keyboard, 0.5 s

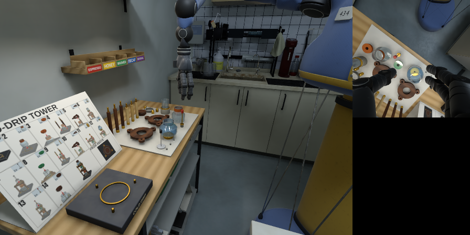R 37 261 889, 1 100 0, 24 -1 -97, 72, tips 0 -48 177, 15 46 178, -15 46 178. Base. Camera 492, 0 40 91, 100 -1 0

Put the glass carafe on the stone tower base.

> a16 f38 w107
